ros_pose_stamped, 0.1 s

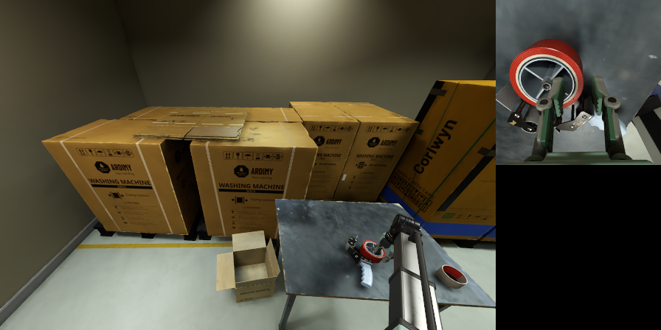R 809 97 72, 0 0 -100, -55 -84 0, 36. Base. Camera 17 234 885, 59 61 -53, 72 -70 0
pose: {position: {x: 0.8086, y: 0.0971, z: 0.0722}, orientation: {x: -0.959, y: 0.284, z: 0.002, w: 0.000}}
gripper: {position: 0.0357}
base: {forward: 0.0000, left: 0.0000, turn_left: 0.000}

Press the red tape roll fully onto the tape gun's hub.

pose: {position: {x: 0.8107, y: 0.0992, z: 0.0801}, orientation: {x: -0.959, y: 0.284, z: 0.002, w: 0.000}}
gripper: {position: 0.0627}
base: {forward: 0.0000, left: 0.0001, turn_left: 0.000}
